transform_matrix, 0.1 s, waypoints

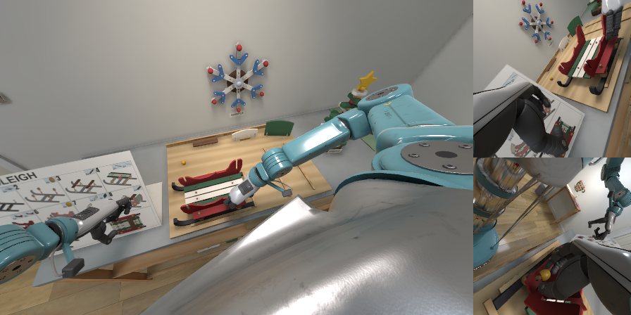R 286 -180 103, 26 -1 -97, 5 100 0, 28, tips 16 24 125, 24 68 126, 7 67 126. L 398 157 166, 0 -1 -100, -70 71 0, 27, tips 16 -18 107, 16 -76 108, 6 -43 74. Base. Head -35 52. Camera 96 -43 653, 51 -35 -79, -57 -82 0
right matrix: -0.965 0.050 0.257 0.286 0.049 0.999 -0.010 -0.180 -0.258 0.003 -0.966 0.103; gripper: 0.028; thumb: 0.016 0.024 0.125; index: 0.024 0.068 0.126; middle: 0.007 0.067 0.126
left matrix: -0.709 -0.705 -0.004 0.398 -0.705 0.709 -0.008 0.157 0.008 -0.003 -1.000 0.166; gripper: 0.027; thumb: 0.016 -0.018 0.107; index: 0.016 -0.076 0.108; middle: 0.006 -0.043 0.074
base: 0.000 0.000 0.000
head: -0.608 0.907

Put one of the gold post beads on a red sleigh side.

right matrix: -0.988 0.081 0.135 0.287 0.081 0.997 -0.007 -0.178 -0.135 0.004 -0.991 0.123; gripper: 0.016; thumb: 0.015 0.030 0.125; index: 0.024 0.061 0.126; middle: 0.007 0.060 0.126
left matrix: -0.709 -0.705 -0.004 0.399 -0.705 0.709 -0.008 0.157 0.008 -0.003 -1.000 0.167; gripper: 0.028; index: 0.016 -0.077 0.108
head: -0.604 0.905
